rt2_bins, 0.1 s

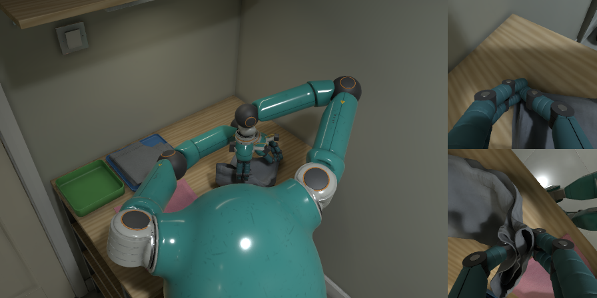R 332 -147 925, -8 2 -100, -93 36 8, 0, tips 0 -10 145, 12 4 147, -12 5 147. L 453 -353 836, -10 -67 -73, -86 43 -28, 0, tips 0 3 146, 12 -1 147, -12 -9 148. Base. Camera -436 239 1820, 68 -28 -67, -35 -94 4

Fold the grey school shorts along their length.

0 128 128 128 128 128 128 254 128 128 128 128 128 128 128 128 128 128 128 128 128 128 128 254 128 130 129 128 126 129 128 126 128 128 128 128
